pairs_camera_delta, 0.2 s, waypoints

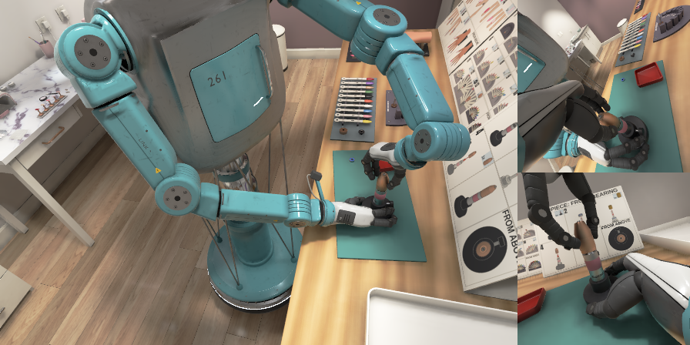R 301 87 836, 68 -14 72, 71 35 -61, 67, tips 16 13 125, 22 91 128, 5 101 125. L 294 16 757, 14 69 71, 54 55 -64, 31, tips 15 -24 124, 24 -70 126, 6 -70 126. Base. Camera 719, -14 -69 -71

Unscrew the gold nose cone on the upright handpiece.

R: position x=+0 y=+1 z=+0 rotation rx=+0.2 ry=-0.6 rz=+0.3 grip=-14 thumb thumb_x=+4 thumb_y=+31 thumb_z=-7 index index_x=-5 index_y=-9 index_z=+0 middle middle_x=+3 middle_y=-21 middle_z=+0 | L: position x=+0 y=+1 z=+1 rotation rx=-0.2 ry=-0.4 rz=-0.6 grip=-6 thumb thumb_x=+0 thumb_y=-4 thumb_z=+0 index index_x=+0 index_y=+5 index_z=+0 middle middle_x=+0 middle_y=+4 middle_z=+0
